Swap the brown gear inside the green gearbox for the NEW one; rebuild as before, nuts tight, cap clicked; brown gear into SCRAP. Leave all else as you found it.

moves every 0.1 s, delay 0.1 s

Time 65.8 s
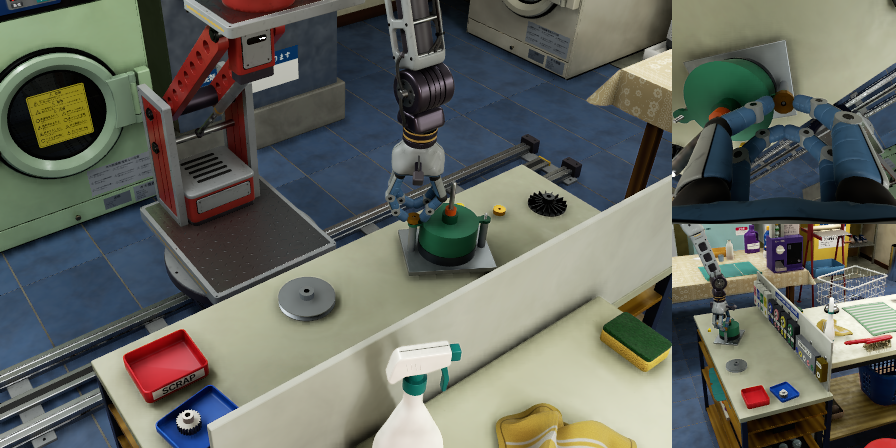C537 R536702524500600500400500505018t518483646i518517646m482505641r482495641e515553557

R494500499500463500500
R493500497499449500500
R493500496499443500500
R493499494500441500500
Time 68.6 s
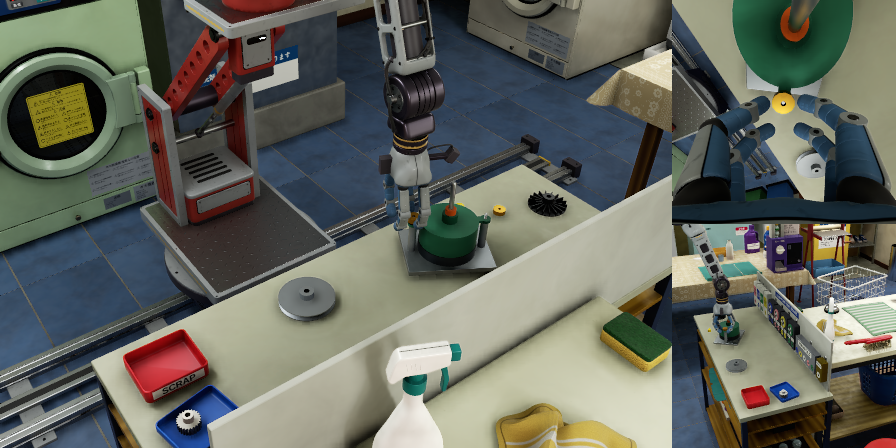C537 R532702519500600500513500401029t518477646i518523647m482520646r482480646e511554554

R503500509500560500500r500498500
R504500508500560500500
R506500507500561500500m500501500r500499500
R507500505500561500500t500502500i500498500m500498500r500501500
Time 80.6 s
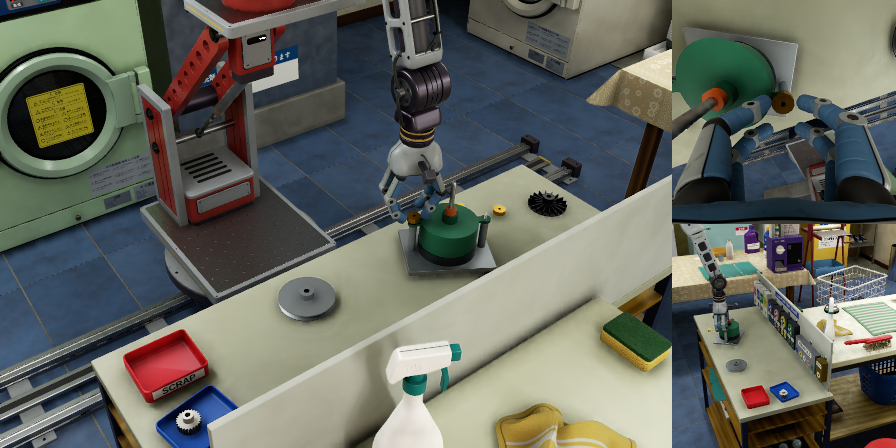C537 R535702524500600500401500486025t519480647i518521646m482520647r482479646e514552556

R502500500500513500500t500500499i500496500m500495500r500504500
Ri500501500r500504500
Rt500505499i500496499m500496499r500503499
Rt500511497i500488496m500490495r500510496
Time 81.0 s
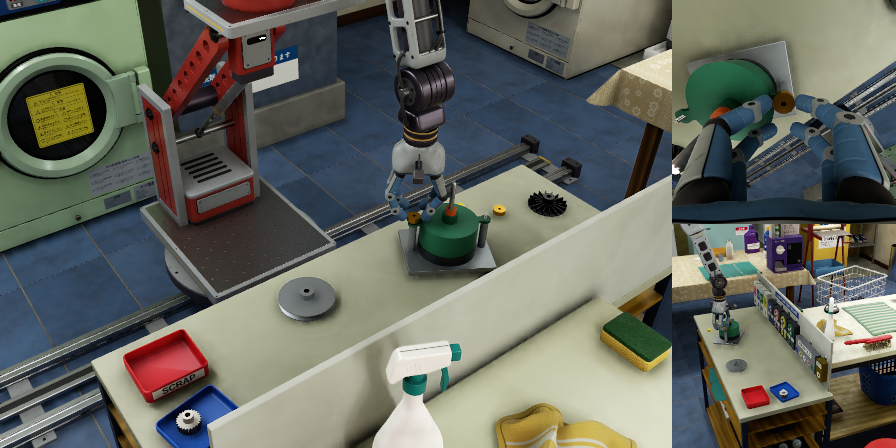C537 R537702524500600500400500507024t519480646i518520647m482515647r482484646e515553557

R499500500500496500500t500515495i500481493m500484492r500516493
R497501500500489500500t500515494i500480492m500485493r500515494
R494500500500470500500t500516494i500479492
R492500499500451500500i500480492
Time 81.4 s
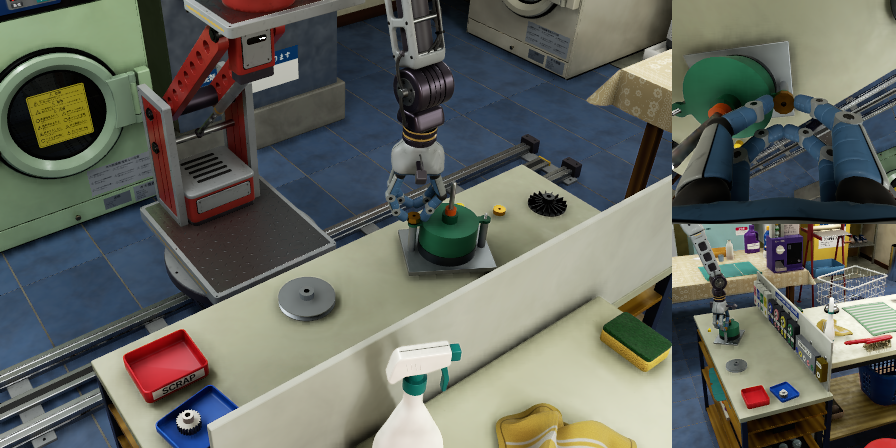C537 R536702524500600500400500495019t519483647i518518646m482505642r482493643e514553557

R491500496500442500500
R492500495500439500500
R494500493500439500500
R495500492500439500500
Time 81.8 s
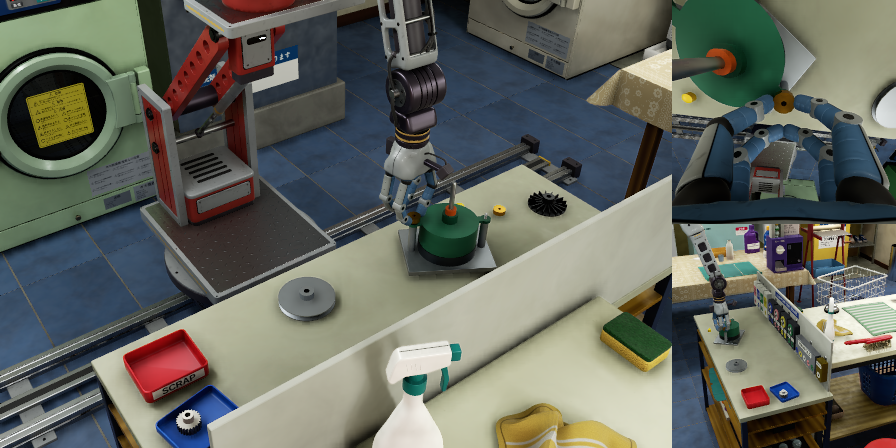C537 R533702522500600500438500421019t519483647i518518646m482505642r482493643e512552556

R497500491500439500500
R499500490500439500500
R501500491500440500500
R503500491500440500500
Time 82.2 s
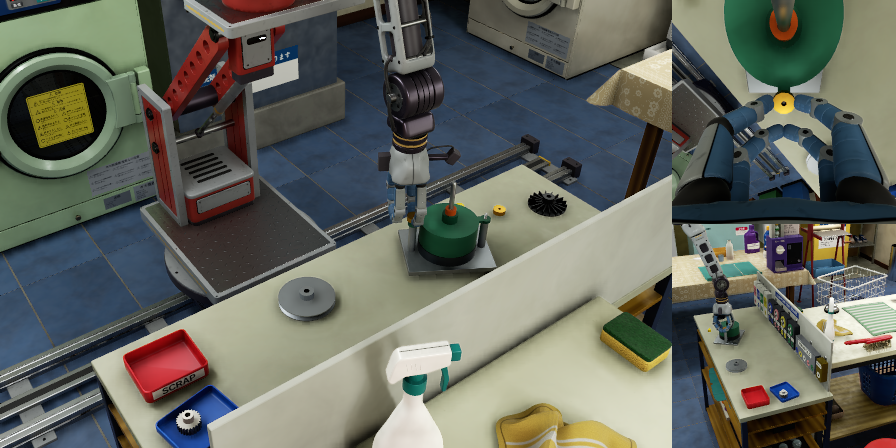C537 R532702519500600500522500403019t519483647i518518646m482505642r482493643e511553554

R505500492500439500500
R507500494500439500500
R508500496499439500500
R509500497500439500500t499512495i500485494m500494497r500506497
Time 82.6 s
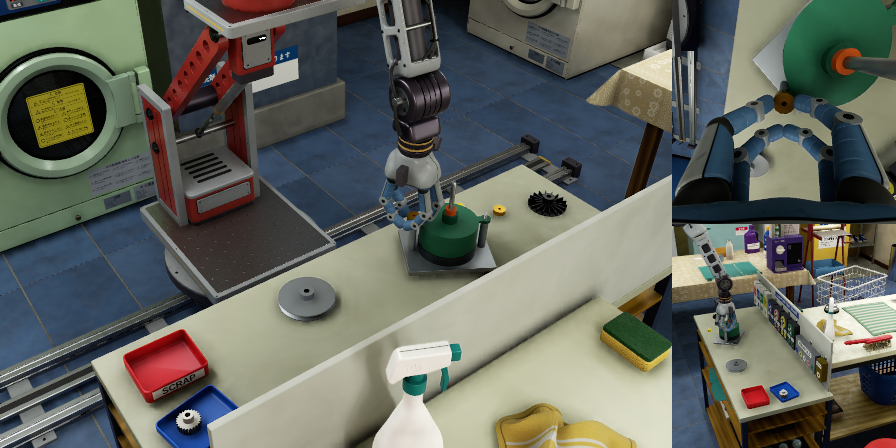C537 R534702516500600500590500456019t519483647i518518646m482505642r482493643e511555553

R509500500500440500500t500504499i500495499m500498499r500502499
R509500501500445500500t500499500i500499500m500501500r500499500
R505500501500468500500i500501500
R500501500500497500500t500499500m500501500r500499500
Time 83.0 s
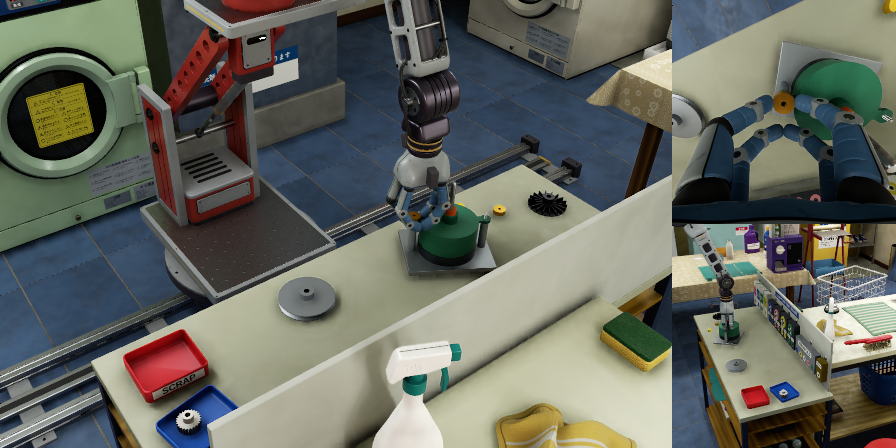C537 R538702515500600500593500536022t519481647i518519647m482506643r482492643e513556554

R496500499500528499500m500501500r500499500
R493500499500549500500t500497500i500503500m500503500r500497500
R491500501500559500500t500495500i500505500m500509502r500491502
R491500503500560500500t500496499i500504500m500512503r500489502
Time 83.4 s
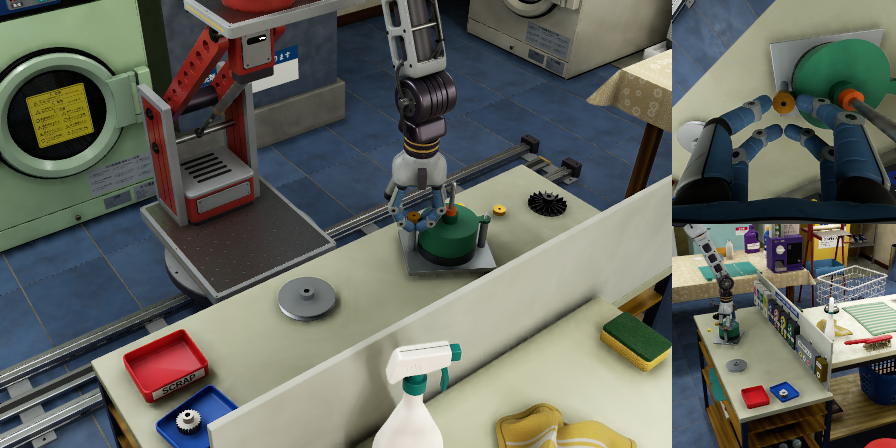C537 R536702515500600500599500490027t519479647i518522647m482508643r482490643e512556554

R491500504500561500500t500499499i500502500m500511503r500490502
R493500505500561500500i500499500m500508502r500494502
R495500508500560500500m500505501r500496501
R496500509500560500500r500498501
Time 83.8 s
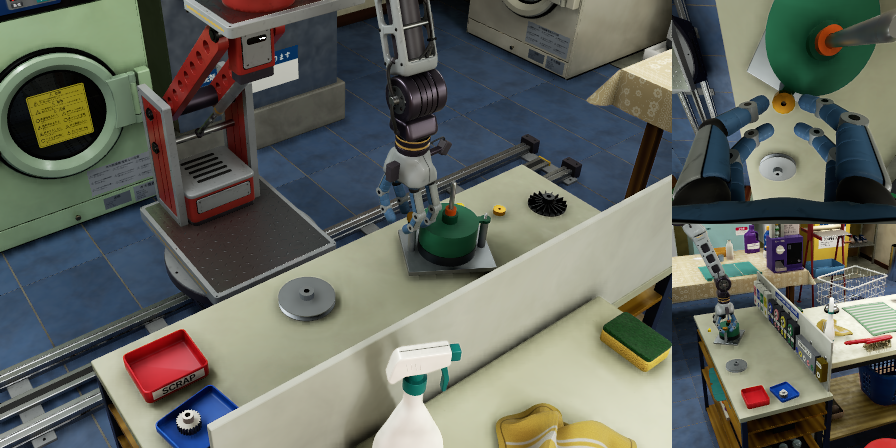C537 R532702517500600500554500416031t519477646i518524647m482520646r482479646e511554553

R499500509500561500500
R500500509500561500500
R503500509500560500500
R504500508500560500500
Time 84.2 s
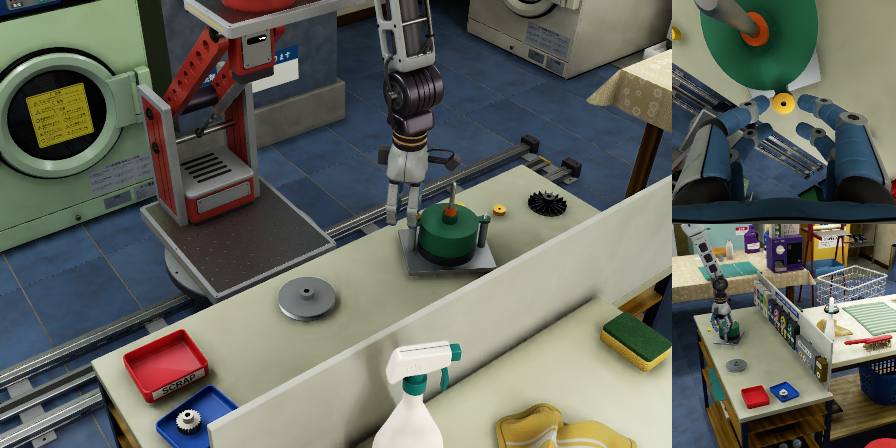C537 R532702521500600500468500405030t519477646i518523647m482522646r482477646e511553555

R506500506500561500500
R507500505500561500500t500501500i500498500m500499500r500501500
R509500504500561500500t500504500i500495500m500496500r500505500
R509500502500556500500
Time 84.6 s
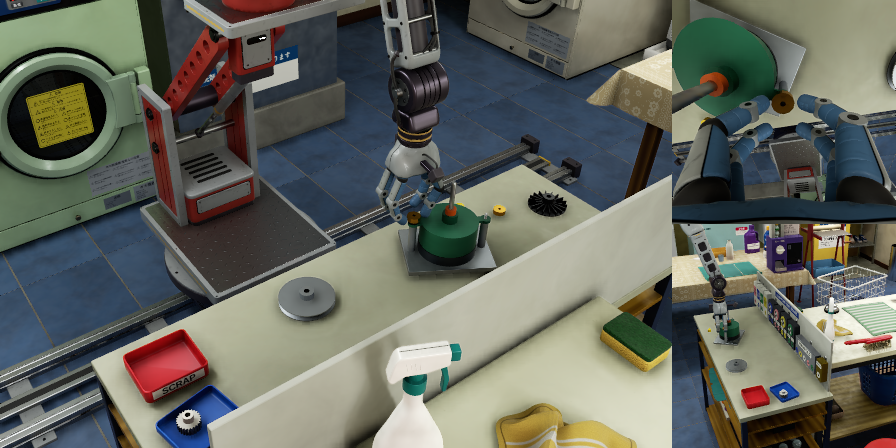C537 R534702524500600500406500465029t519477646i518522647m482522646r482478646e513552556

R505500501500532500500t500504500i500495500m500496500r500505500
R500500500500502500500t500504500i500499500m500496500r500505500
R495500499500472500500t500499500m500496500
R492500498500451500500t500502499i500495498m500498499r500503499
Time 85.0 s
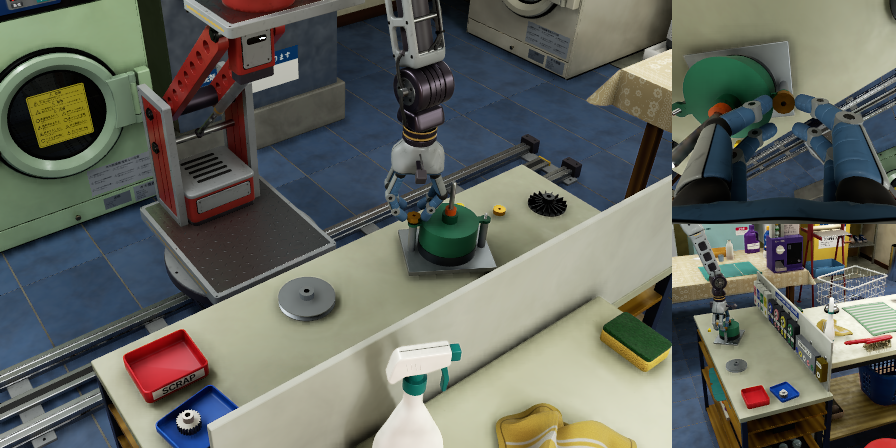C537 R536702524500600500400500495023t519481647i518520647m482517646r482484647e514553557

R491500497500442500500t500508497i500487496m500492497r500509496
R493500495500440500500t500513495i500481493m500485494r500515493
R494500493500439500500t500514495i500480492m500485494r500515493
R495500492500439500500t500514495i500479492
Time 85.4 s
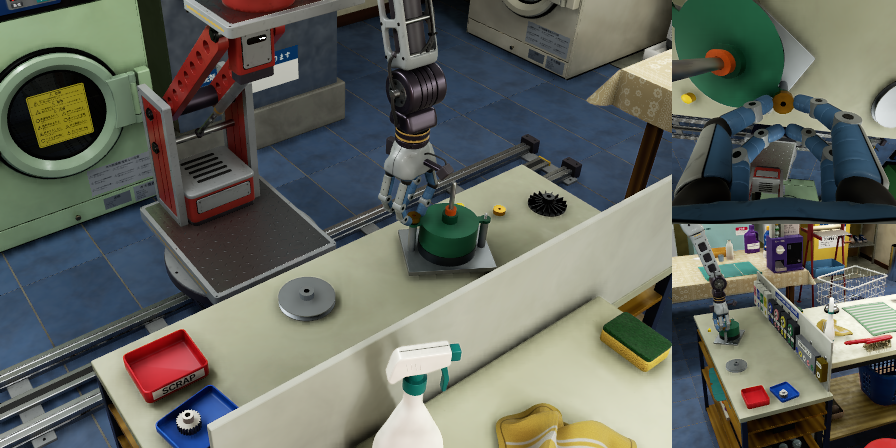C537 R533702522500600500438500422020t519482646i518518646m482507643r482494642e512552556

R497500491500439500500
R499500491500439500500r500508497
R502500492500439500500
R503500492500439500500
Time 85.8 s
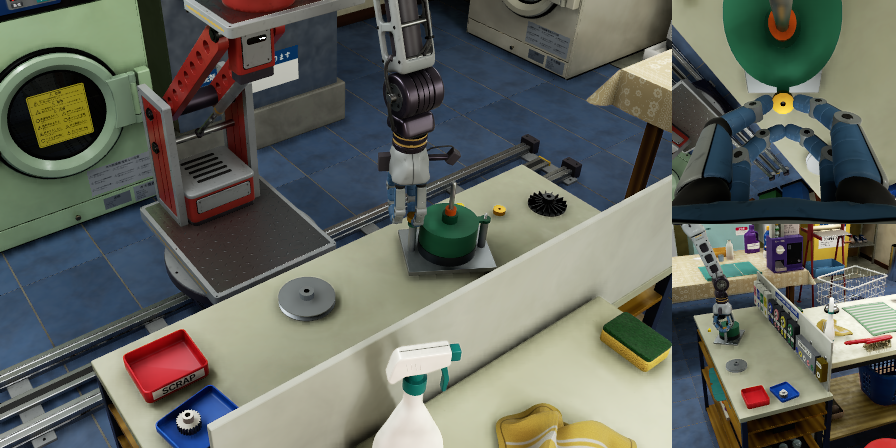C537 R532702518500600500522500403019t519482646i518517646m482507643r482495642e511553554

R505500493500440500500
R507500494500440500500
R508500496500439500500
R508499498500439500500
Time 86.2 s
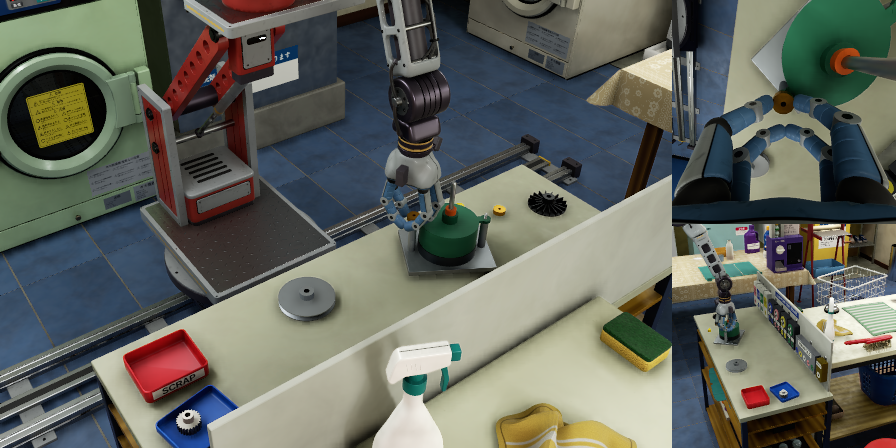C537 R534702515500600500590500456019t519482646i518518647m482507643r482495642e511555553

R509499500500439500500
R509500501500443500500
R505500501500464500500
hold
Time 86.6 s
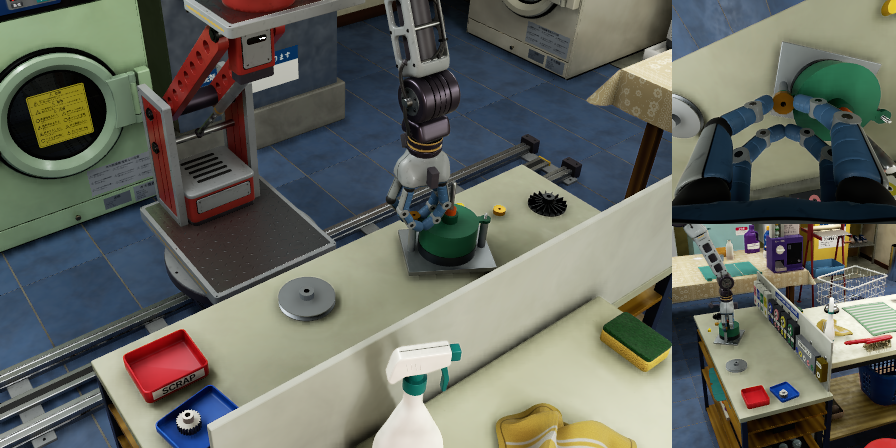C537 R538702515500600500593500537019t519482646i518517647m482507643r482495642e513556554

R500500500500498500500
hold
hold
Rt499515494i500477490m500489495r500510495
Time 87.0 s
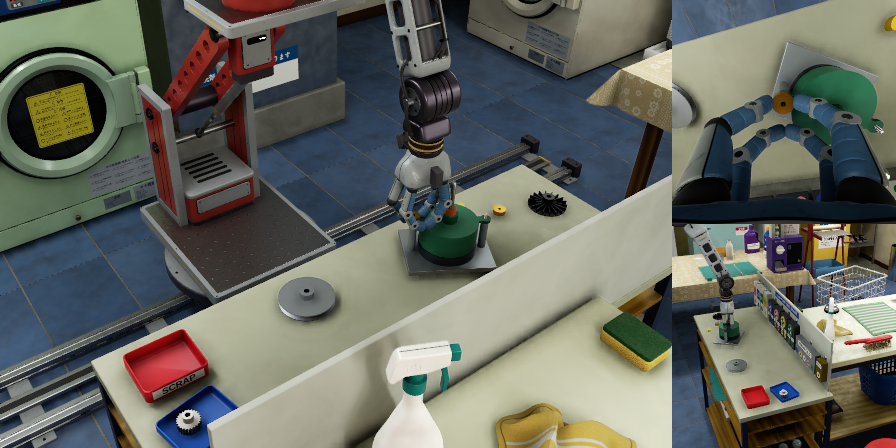C537 R538702515500600500591500542019t519482646i518517647m482507643r482495642e513556554

R500498500t499517493i500475488m500488494r500512494
R500496500t500517493
Rm500488494
hold
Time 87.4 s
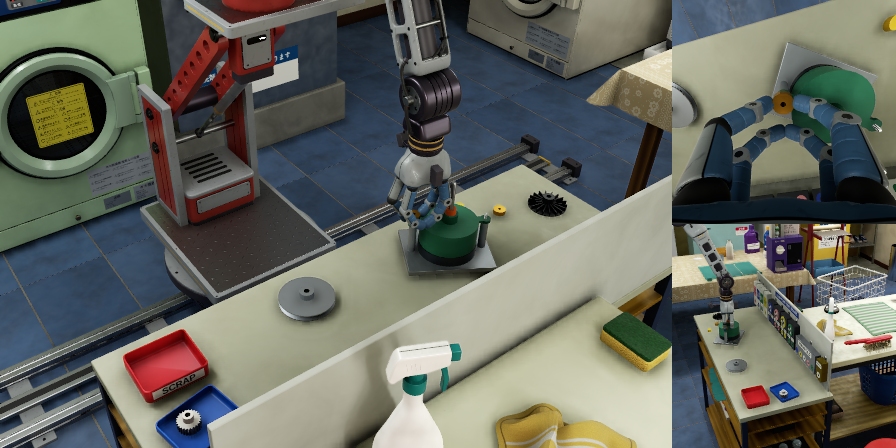C537 R538701516500600500591500541019t518482646i518517646m482506643r482495642e513555554

hold
R500493500
R498488499
R488489497
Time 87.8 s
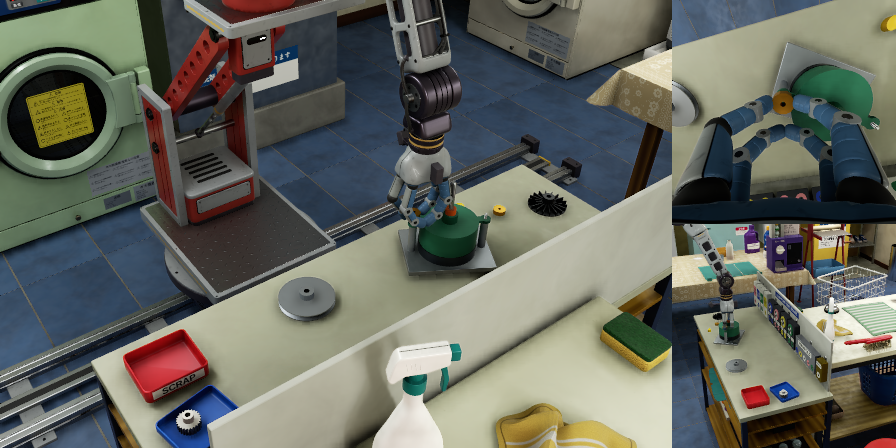C537 R538699515500600500591500541019t519482646i518517646m482506643r482495642e513554555

R477498494
R465511491
R458526489
R459538490
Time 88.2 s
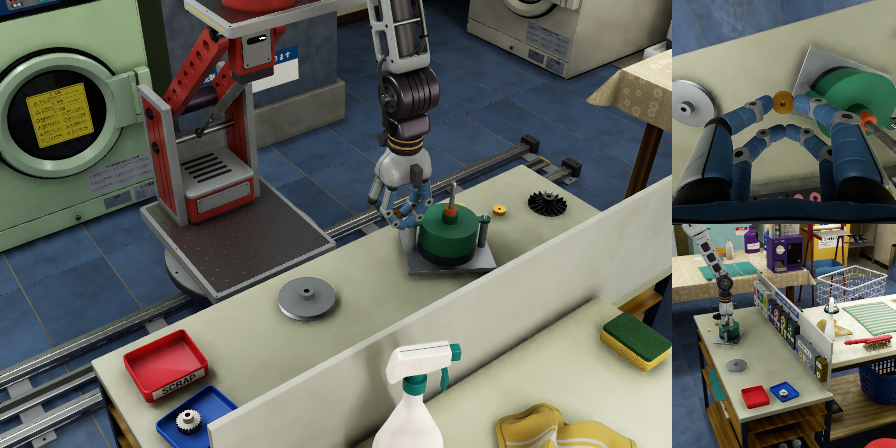C537 R527700512500600500591500541019t519482646i518517646m482506643r482495642e507553552

R468544492
R482541495
R493533498499500500500
R499522500
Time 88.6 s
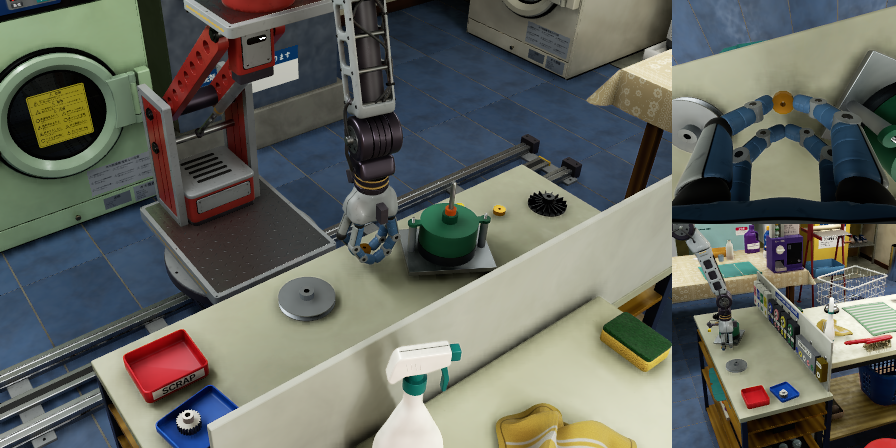C537 R515718509500600501591500541019t519482646i518517646m482506643r482495642e501566544

R500512500
R500505500
hold
hold
R500500500t500509497i500487495m500494497r500506497
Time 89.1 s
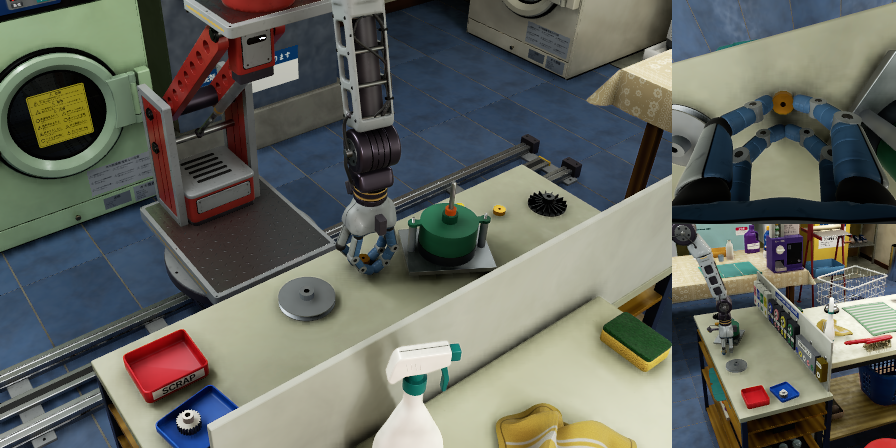C537 R515722509500600500591500541020t519482646i518517646m482507643r482495642e501572542

Rt500499500i500499500m500499500r500501500
R500499500i500501500m500501500r500499500
hold
Rt500500499m500501500r500499500
Rt500499500i500501500r500499500
Rt500495500i500504500m500505500r500495500
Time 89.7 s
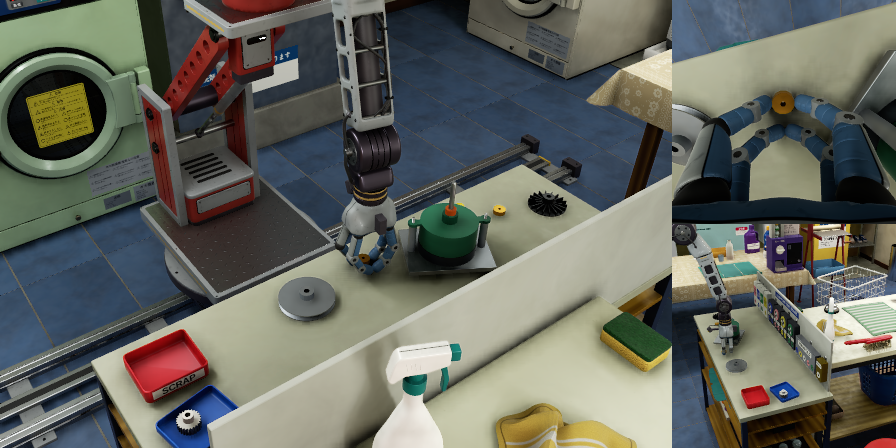C537 R515722509500600500591500541023t519480646i518519647m482509643r482493643e501571542

Rt500493500i500506500m500512502r500487502
Rt500496500i500504500m500513503r500486503
Rt500499500m500510503r500488503
R500499500t500502500m500506501
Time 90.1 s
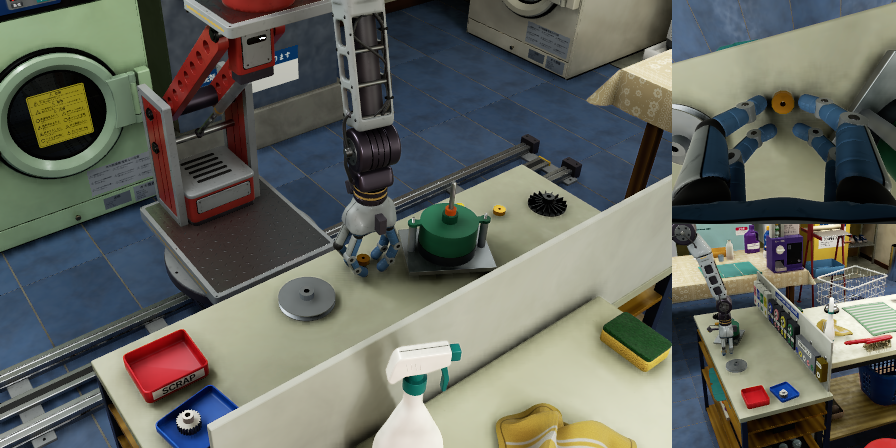C537 R515722509500600500591500541034t519474646i518524647m482520645r482481645e501571542

R500491500m500503501r500496501
R501481500i500498500m500499500r500500501
R505467501i500499500m500501500r500499500
R510456502t500504499i500493498m500493498r500507498
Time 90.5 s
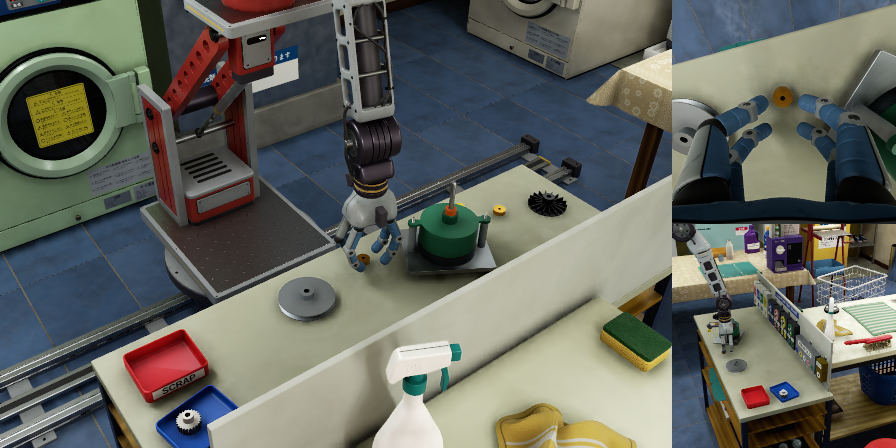C537 R515716510500600500591500541032t519476646i518523647m482523646r482477647e501568543

R519450504500501500500t500501500i500499500m500499500r500501500
R528450505500502500500t500501500i500498500m500499500r500502500
R535453507501502500500t500507498i500490497m500491497r500510497
R539456507501502500500t500500501i500501501m500501501r500499501
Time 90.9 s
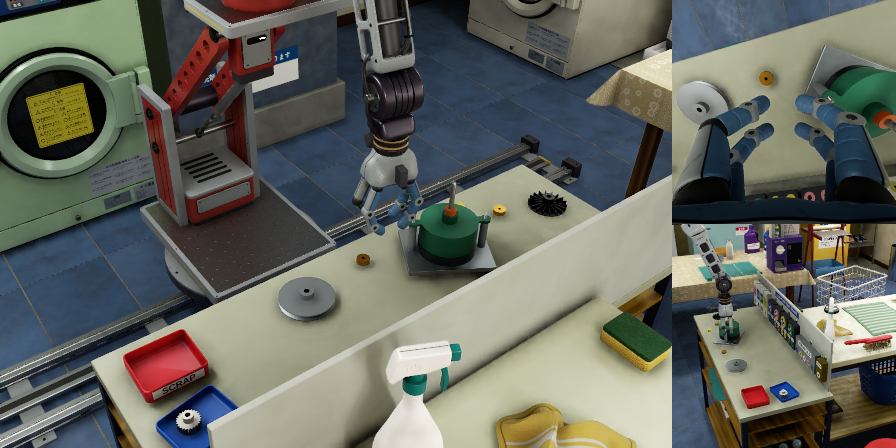C537 R525695511500600499592500540027t519478646i518520646m482520646r482480646e503551551

R543461508501502500500t500499501i500503501r500497501
R546465508500503500500
R546474508500503500500
R542484508500502500500
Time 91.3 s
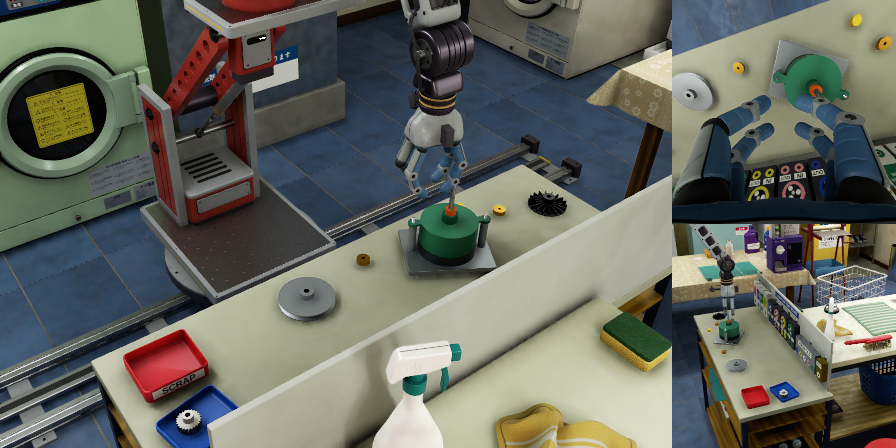C537 R543679515500600499593500536026t519478647i518521646m482521647r482479646e510541561

R530497505
R517506503501501500500
R507508501
hold
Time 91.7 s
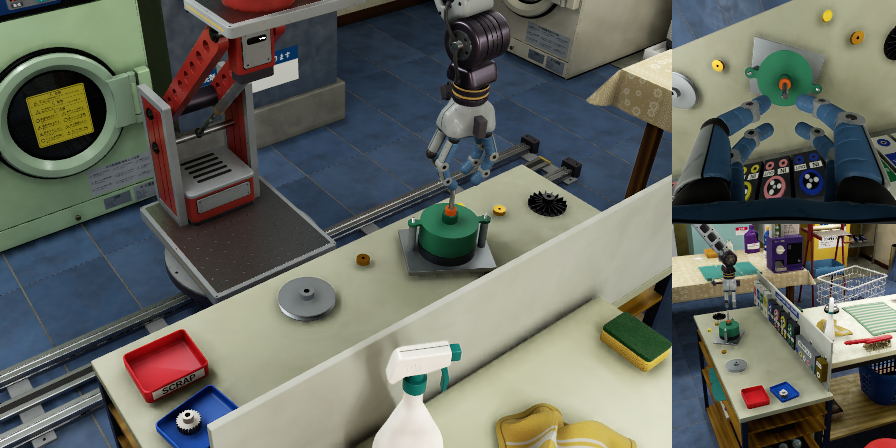C537 R554679517499600500594500534027t519478647i518521647m482521647r482479646e517543565

hold
hold
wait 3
R500511500
R500523500
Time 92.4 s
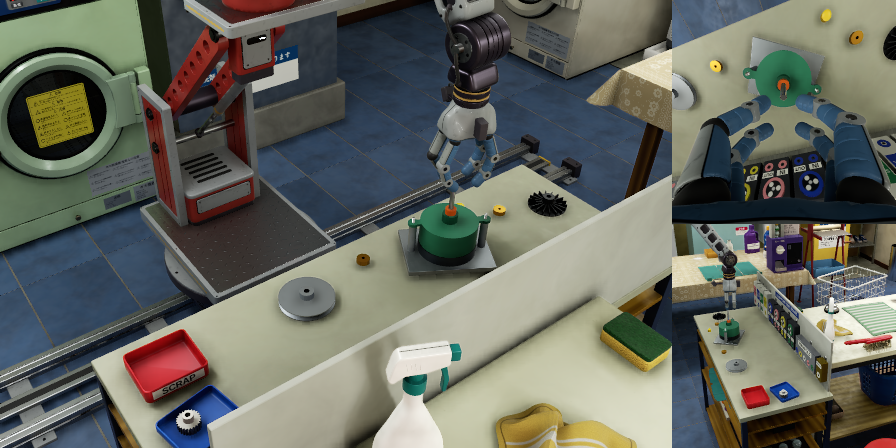C537 R555679517500600500594500534027t519478647i518521647m482521647r482479646e517544564

R500536500
R499540500499500500500
R499535500
R500522500t500502500i500498500m500498500r500501500
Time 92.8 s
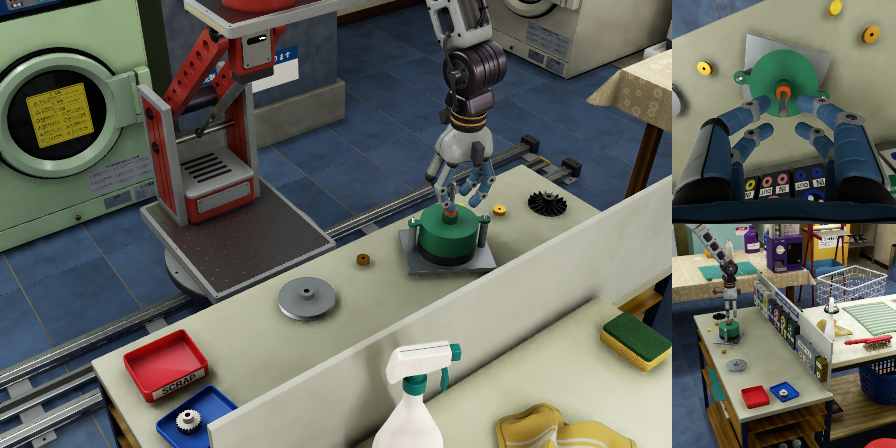C537 R554692517500600500594500534027t519478647i518521647m482521647r482479646e520553561

R500510500t500505500i500495500m500494500r500505500
R500503500t500508500i500492500m500491500r500508500
Rt500505500i500495500m500495500r500510500
Ri500499500m500494500r500505500
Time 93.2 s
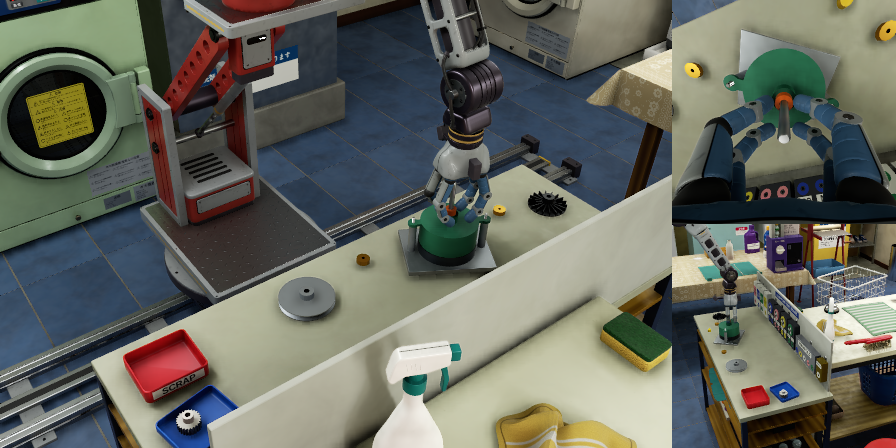C537 R554698517500600500594500534018t519483647i518517647m482516647r482483647e521558559

Ri500498500m500498500
Rt500508497i500489496m500490496r500507497
Rt500514494i500479491m500483491r500516492
Rt500518492i500473487m500478488r500521489
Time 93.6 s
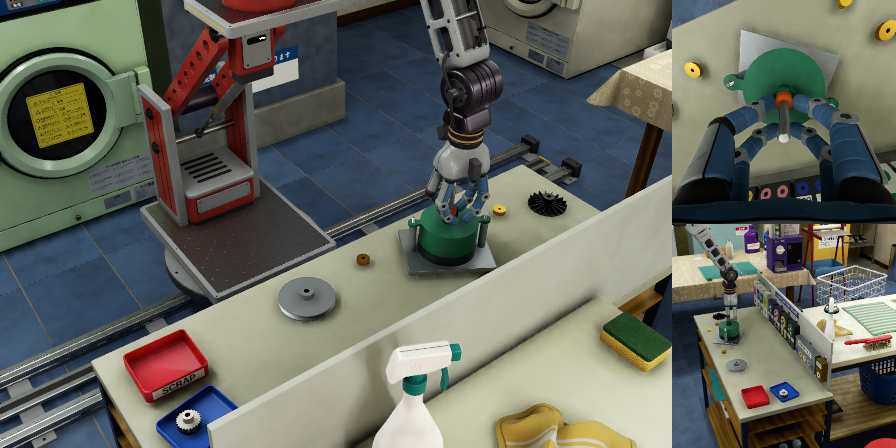C537 R554698517500600500594500534016t519484647i518517647m482510646r482489646e521558559

Ri500474488m500484491
Rt500518492m500484492
R500499500
R500494500
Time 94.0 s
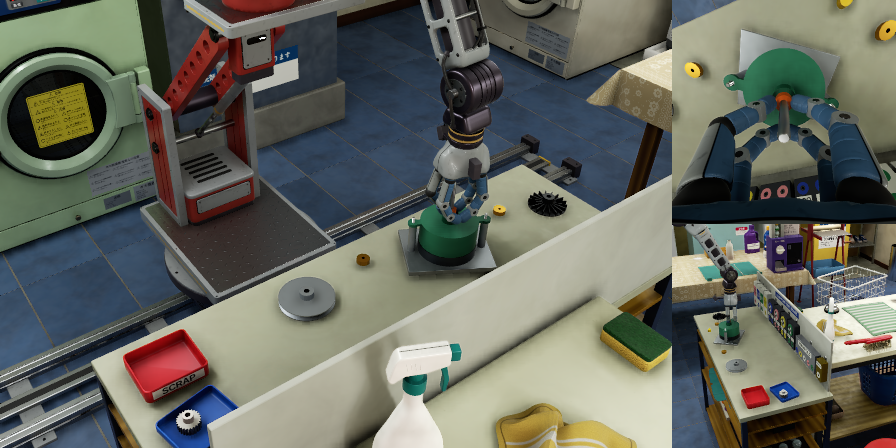C537 R554698517500600500594500534014t519485646i518515646m482505643r482494643e521558559

R500486500
R500475500
R500465500
R500460500
